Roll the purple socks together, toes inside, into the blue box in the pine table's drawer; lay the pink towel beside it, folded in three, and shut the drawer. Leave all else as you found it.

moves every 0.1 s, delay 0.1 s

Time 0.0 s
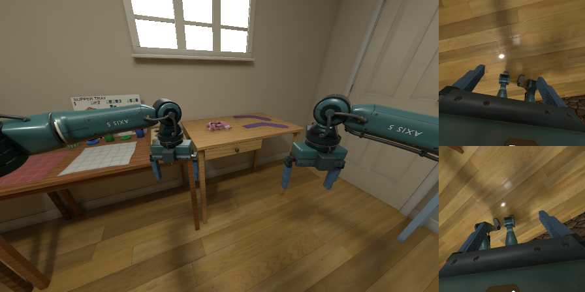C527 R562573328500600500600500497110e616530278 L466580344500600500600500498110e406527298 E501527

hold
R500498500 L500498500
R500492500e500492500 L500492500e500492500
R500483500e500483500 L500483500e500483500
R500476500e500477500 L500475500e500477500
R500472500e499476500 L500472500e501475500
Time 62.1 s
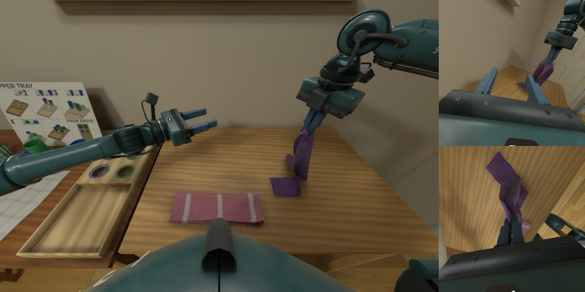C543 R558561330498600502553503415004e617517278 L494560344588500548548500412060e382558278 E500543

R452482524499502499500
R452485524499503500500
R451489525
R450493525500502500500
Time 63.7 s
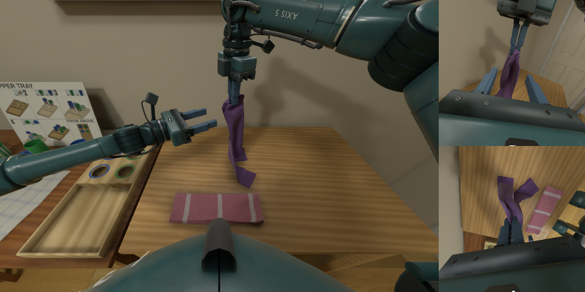C543 R511552354500600500548500412004e566509304 L494560344588500547547500412060e382558278 E500543

hold
hold
hold
hold
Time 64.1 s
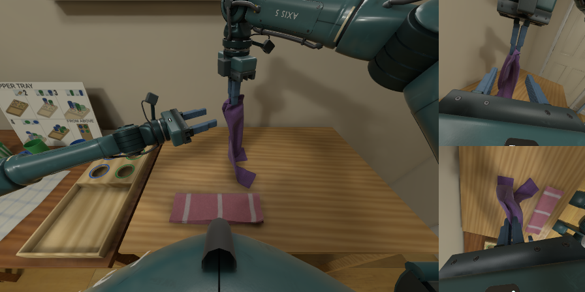C543 R511552354500600500548500412004e566509304 L494560344588500548548500412060e382558278 E500543

hold
hold
hold
hold
hold
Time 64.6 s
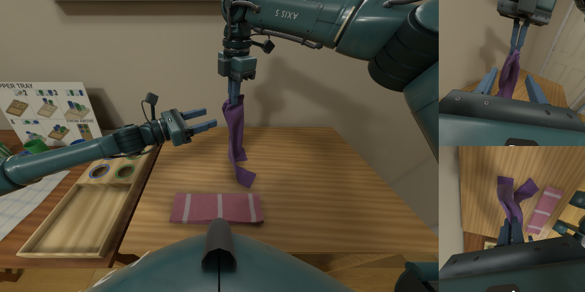C543 R511552354500600500548500412004e566509304 L494560344588500548548500412060e382558278 E500543

hold
hold
hold
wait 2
R493501496
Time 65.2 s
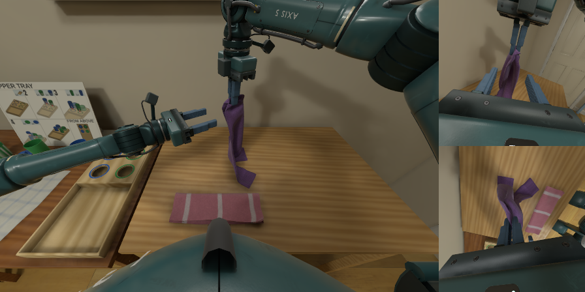C543 R511552354500600500548500412004e566509304 L494560344588500548548500412060e382558278 E500543

R485501492
R476501487
R471501484
R468502482
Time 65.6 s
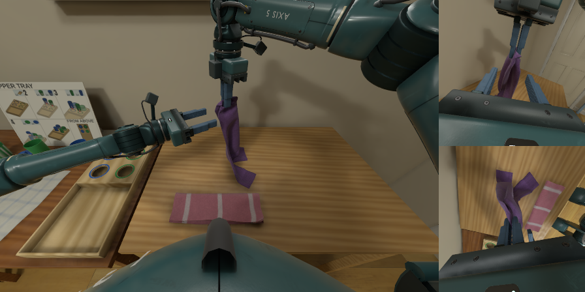C543 R504553350500600500548500412004e563509304 L494560344588500548548500412060e382558278 E500543

R469502482
R474502485
R480501489
R489500495
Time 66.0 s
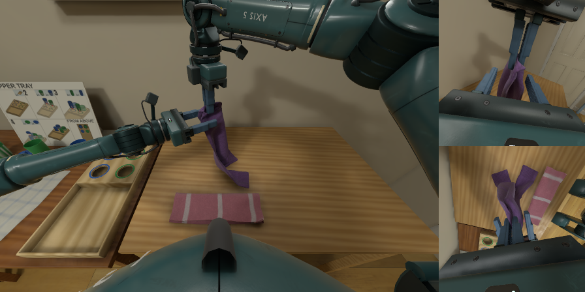C543 R492554343500600501548500412004e556508304 L494560344588500548548500412060e382558278 E500543

hold
R500500500
L500500500499500500465
hold
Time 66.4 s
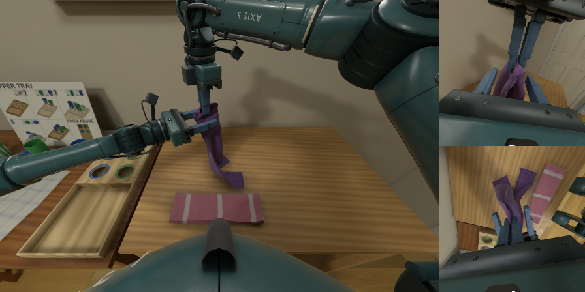C543 R491554343500600500548501412004e554508304 L494560344588500547547500412059e382558278 E500543

L500500500500500500500
hold
hold
hold
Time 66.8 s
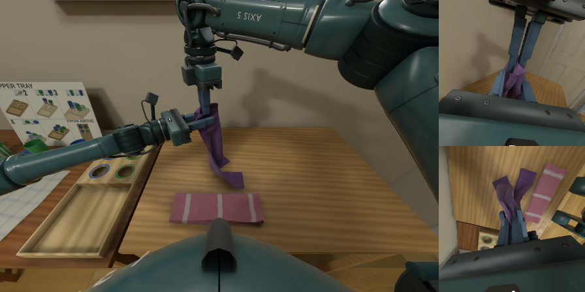C543 R491554343500600500548500412004e554508304 L494560344588500547547500412025e382557278 E500543

L500500500500500500475
hold
hold
hold
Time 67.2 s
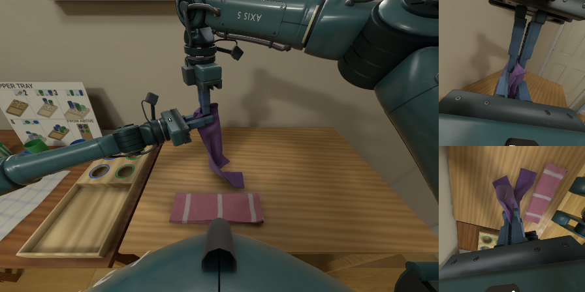C543 R491554343500600500548500412004e554508304 L494560344588500547547500412006e382557278 E500543

hold
hold
hold
hold
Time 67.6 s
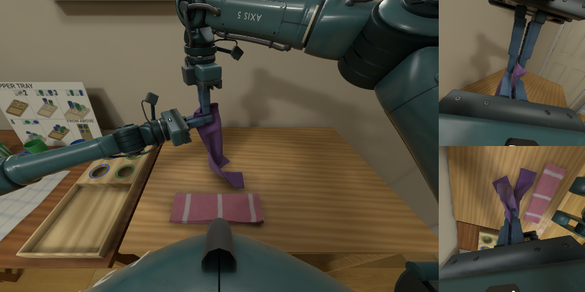C543 R491554343500600500548501412004e554508304 L494560344588500548548500412004e382557278 E500543

hold
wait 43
R500500500499500500520
R500499500
R500499500500500500500
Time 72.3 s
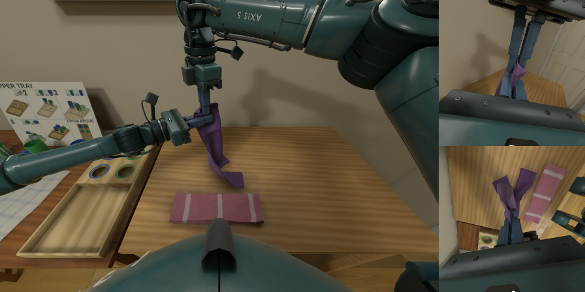C543 R491554343500600500548500412006e554508304 L494560344588500548548500412004e382557278 E500543

hold
hold
hold
R500498500500500500521
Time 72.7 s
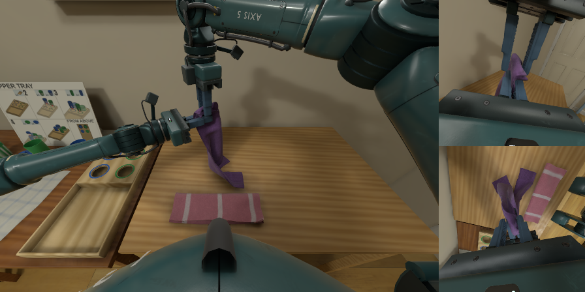C543 R491553343500600500548500412024e554508304 L494560344588500548548500412004e382557278 E500543

R500494500
R502488501500500500540
R505483503
R510482505500500500540
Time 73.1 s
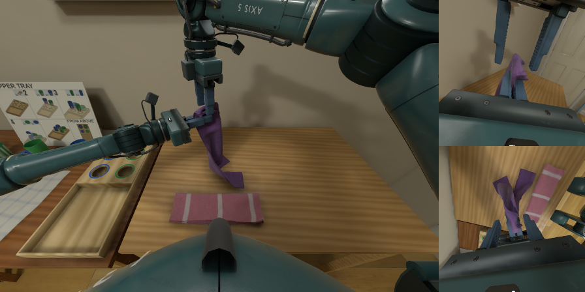C543 R492549343500600500548500412057e554507303 L494560344588500548548500412004e382557278 E500543

R514485507500500500540
R514491508500500500540
R512494507500500500535
R508497505
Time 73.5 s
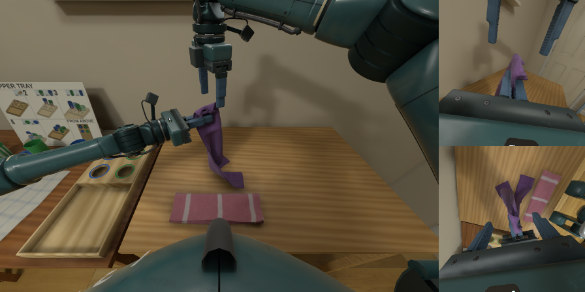C543 R496545346500600500548500412088e555505303 L494560344588500548548500412004e382557278 E500543

R504499502
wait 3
R500500500
L500500500499500499500
L500500500497500498500
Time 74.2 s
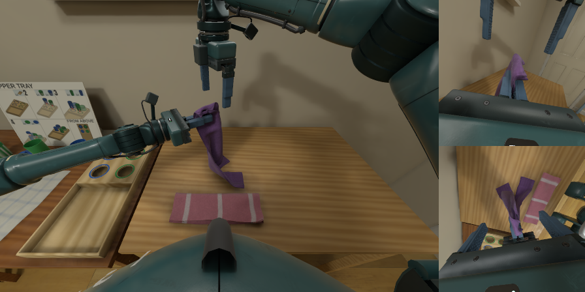C543 R498544346500600500548500412110e557505303 L494560344588500548548500412004e382558278 E500543

L500500500494500497500
L500500500492500496500
L500500500490500495500
L500500500488500493500
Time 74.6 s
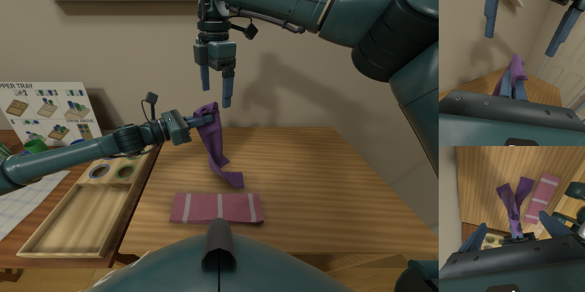C543 R498544346500600500548500412110e557505303 L494560344588500548547492412004e382557278 E500543

L500500500485500492500
L500500500483500491500
L500500500481500489500
L500500500478500488500
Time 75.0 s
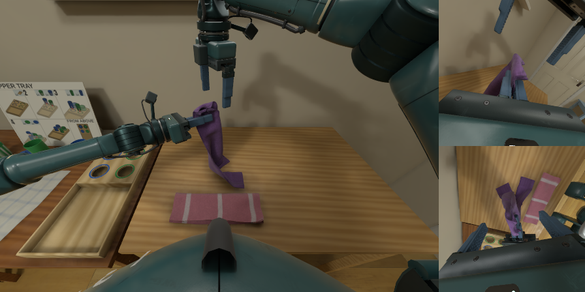C543 R498544346500600500548500412110e557505303 L494560344588501548545469416004e382557278 E500543

L500500500476500487500
L500500500474500486500
L500500499472500484500
L500500500470500483500
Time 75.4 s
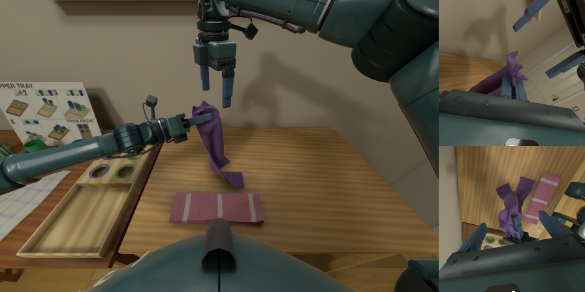C543 R498544346500600500548500412110e557505303 L494560344588501547537435433004e382557278 E500543

L500500500468500483500
L500500500466500482500
L500500500465500481500
L500500500463500479500
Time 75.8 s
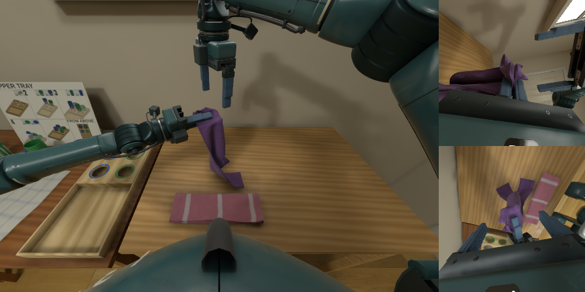C543 R498544346500600500548500412110e557505303 L494560344588501547516406471004e382557278 E500543

L500500500460500478500
L500500499459500478500
L500500500457500477500
L500500500456500476500e502505498
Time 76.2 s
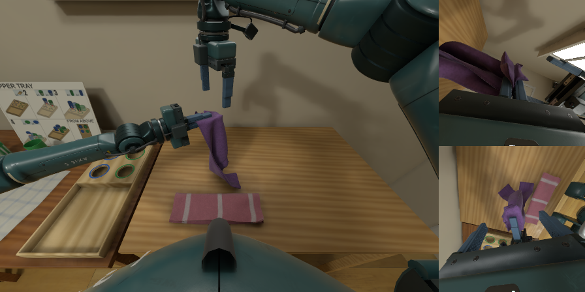C543 R498544346500600500548500412110e557505303 L494560344588500547486405527004e381556278 E500543

L500499500454499475500
L500500499454500475500e501503498
L500499500452500474500
L500500500451500473500
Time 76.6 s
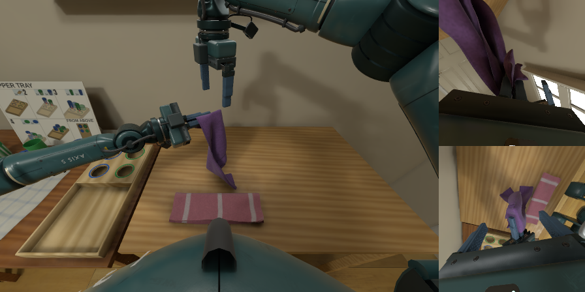C543 R498544346500600500548500412110e557505303 L494559344588501547459450576004e382557278 E500543

L501501500449500473500
L500500500448499472500
L500499500447499472500
L500500499446500471500
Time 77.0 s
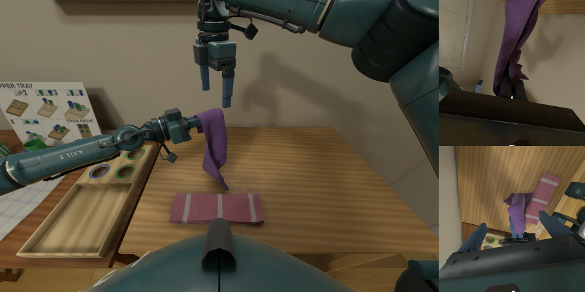C543 R498544346500600500548500412110e557505303 L494559344588501547455529584004e382557278 E500543

L500500500446500470500
L500500500445500470500
L500500500445500471500
L500499500444500470500
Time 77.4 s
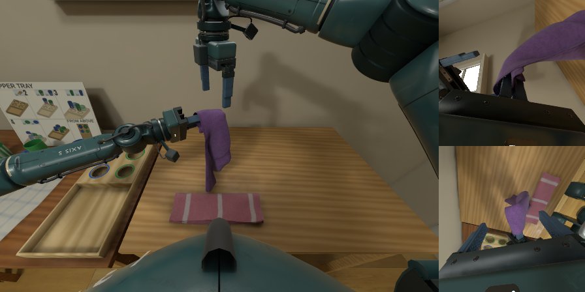C543 R498544346500600500548500412110e557505303 L494560344588500547482593533004e382558278 E500543

L500500500444499470500
L500500500445500470500
L500500499444500470500
L500499500444500470500
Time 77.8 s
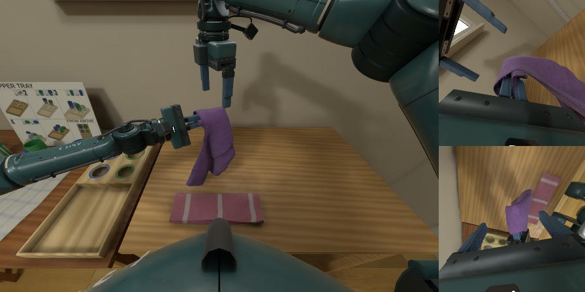C543 R498544346500600500548500412110e557505303 L494560344588500547528580448004e382557278 E500543

L500499500444500470500
L500500500444500470500
L500500500444500469500
L500499500445500470500
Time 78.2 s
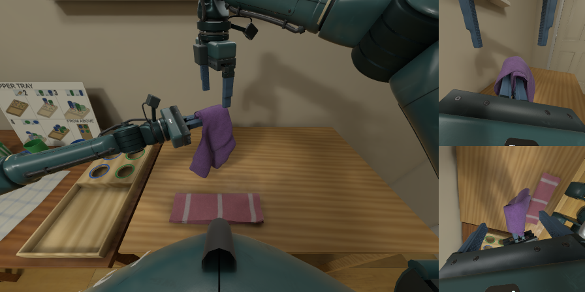C543 R498544346500600500548500412110e557505303 L494560344588501547547513413004e382557278 E500543

L500499500446500471500
L500500500447500471500
L500500500447500471500
L500500501448500471500
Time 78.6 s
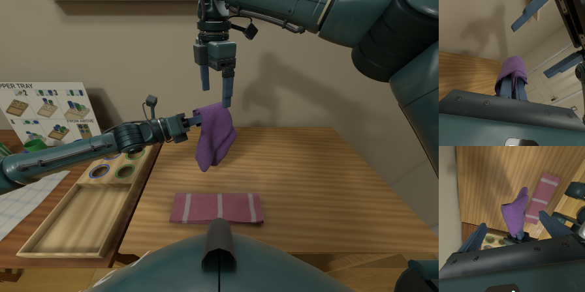C543 R498544346500600500548500412110e557505303 L494559344588501548535431437004e382557278 E500543

L500499501450500473500
L500500500450500473500
L500500500451500473500
L500500500452500473500e499497502
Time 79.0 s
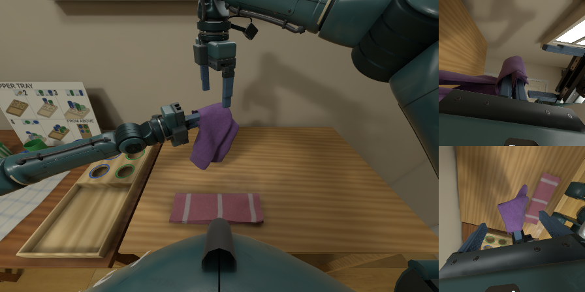C543 R498544346500600500548500412110e557505303 L494559344588501548499400503004e382558278 E500543

L499500501454500475500
L499500501455500476500
L500501500457500477500
L500500500458500477500
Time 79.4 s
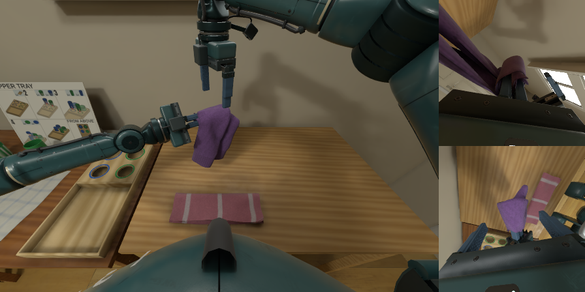C543 R498544346500600500548500412110e557505303 L494560344588501547466430564004e382558278 E500543

L500499501459500478500
L500500500461500479500
L500500500463500480500
L500501500465499481500
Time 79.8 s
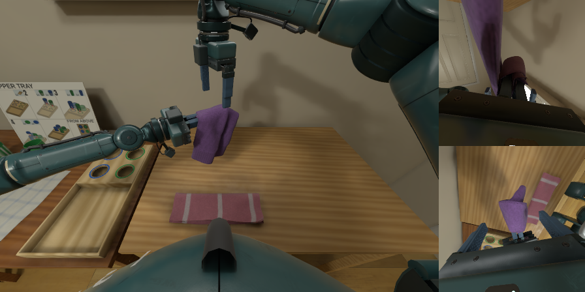C543 R498544346500600500548500412110e557505303 L494559344588501547453490588004e382557278 E500543

L500500500467499482500
L500500500470500483500
L499500500471500484500
L500501500473500485500
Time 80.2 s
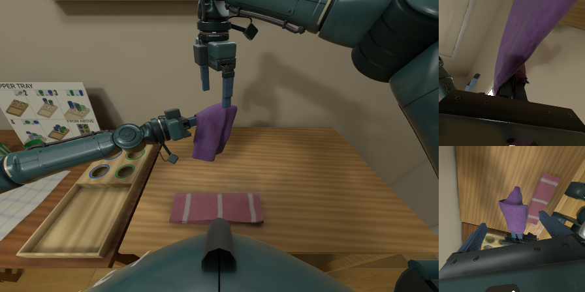C543 R498544346500600500548500412110e557505303 L494560344588501547458549577004e382557278 E500543

L500500500475500487500
L500500500477500488500
L499500501480500489500
L500500500483500490500
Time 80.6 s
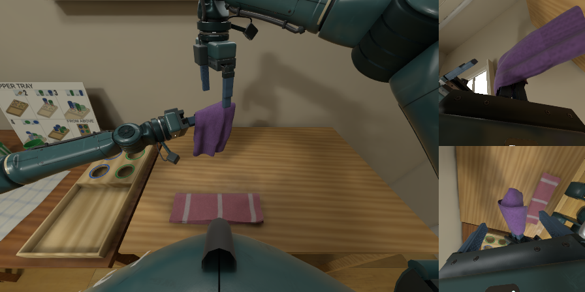C543 R498544346500600500548500412110e557505303 L494560344588501548470579554004e382557278 E500543

L500500500484500491500
L500500500486500492500
L500500500489500494500
L500500500491500495500
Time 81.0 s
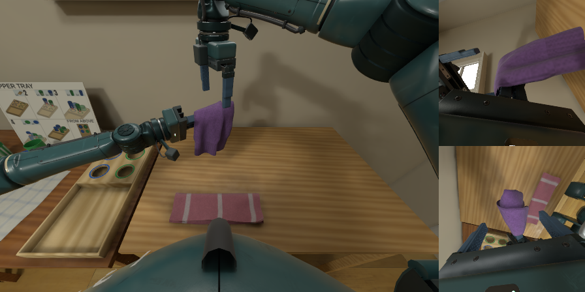C543 R498544346500600500548500412110e557505303 L494560344588501547480591537004e382557278 E500543

L500500500494500497500
L500500500496500498500
L500500500
hold
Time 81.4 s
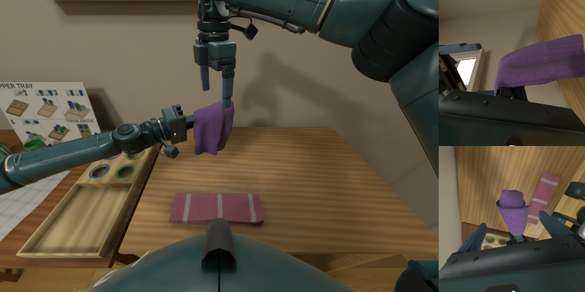C543 R498544346500600500548500412110e557505303 L494560344588501547484595528004e382557278 E500543

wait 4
R499507500
R499516499
R498528499
R499536499
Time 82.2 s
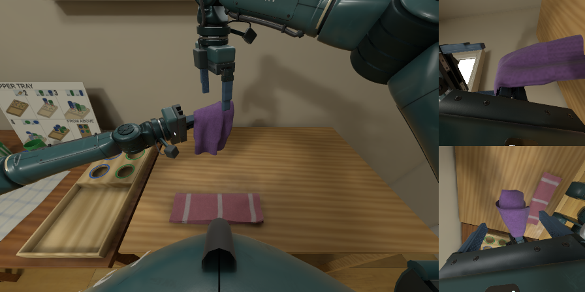C543 R498547346500600500548500412110e557506303 L494560344588501547484595528004e382557278 E500543

R499538499e506513505
R500536499
R500527499
R500519500
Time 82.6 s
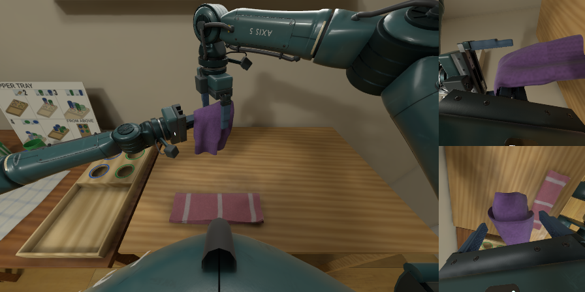C543 R497562346500600500547500412110e560512305 L494559344588501547484595528004e382557278 E500543

R500509500
hold
hold
R500499500500500500460
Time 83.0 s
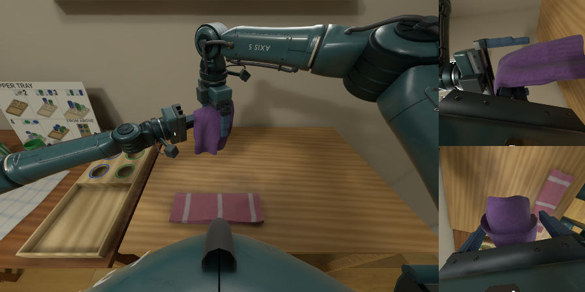C543 R497567346500600500547500412110e561514306 L494559344588501547484595528004e382557278 E500543

R500499500500500500460
R500500500500500500460
R500500500500500500460
R500500500500500500460
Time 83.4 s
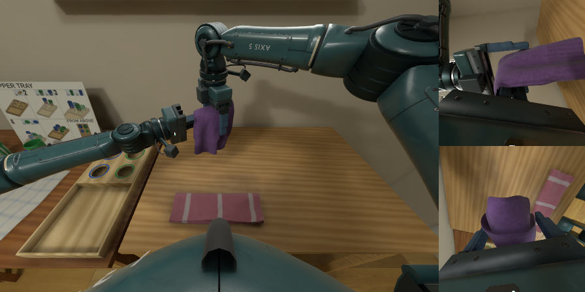C543 R497567346500600500547500412089e561514306 L494559344588501547484595528004e382557278 E500543

R500500500500500500466
hold
hold
hold
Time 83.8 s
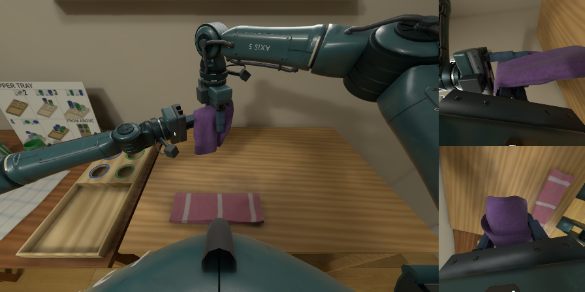C543 R497567346500600500547500412054e561514306 L494559344588501547484595528004e382557278 E500543

hold
R500500500500500500490
R500500500500500500490
R499500500500500500490
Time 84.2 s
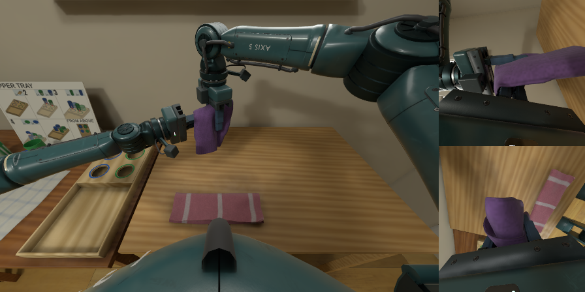C543 R497567346500600500548500412039e561514306 L494559344588501548484595528004e382557278 E500543

R499500500500500500490
R500500500500500500490
R500500500500500500490
R500500500500500500490
